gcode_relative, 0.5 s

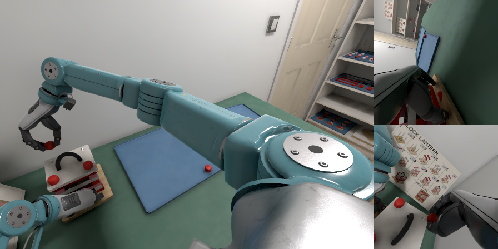R 669 -198 193, -1 1 -100, 55 84 0, 18, tips 15 31 124, 24 64 125, 7 64 125. L 540 -167 23, 46 -22 -86, 40 92 -2, 46, tips 10 -5 123, 13 -89 125, 6 -43 73. Base. Head -59 37. Camera 118 -73 560, 41 -68 -60, -86 -52 0

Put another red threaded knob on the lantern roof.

T1 G91 G1 X5.5 Y16.1 Z-28.5 A-0.1 B-0.1 C3.4 S3.2
T1 M100 (thumb) 1.5 0.2 0.8
T1 M100 (middle) -0.8 -1.2 -0.2
T2 G91 G1 X0.0 Y0.0 Z0.0 A0.0 B0.0 C0.0 S45.4
